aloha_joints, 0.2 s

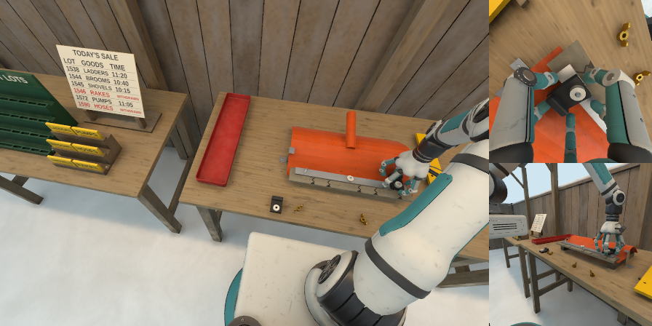R joints 32 39 101 -3 44 -120, 505 -287 84, -8 0 -100, 0 100 0, 74, tips 0 -45 146, 43 -14 146, 26 36 146, -26 36 146, -43 -13 146. Torso joints 751. Base. Camera 10 198 833, 52 10 -85, 20 -98 0
[0.556, 0.681, 1.755, -0.056, 0.772, -2.086, 0.47, 0.000, -0.045, 0.146, 0.043, -0.014, 0.146, 0.026, 0.036, 0.146, -0.026, 0.036, 0.146, -0.043, -0.013, 0.146, 0.751, 0.000, 0.000, 0.000]

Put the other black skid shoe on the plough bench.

[0.555, 0.681, 1.755, -0.055, 0.771, -2.086, 0.41, 0.000, -0.041, 0.146, 0.039, -0.013, 0.146, 0.024, 0.033, 0.146, -0.024, 0.033, 0.146, -0.039, -0.012, 0.146, 0.751, 0.000, 0.000, 0.000]
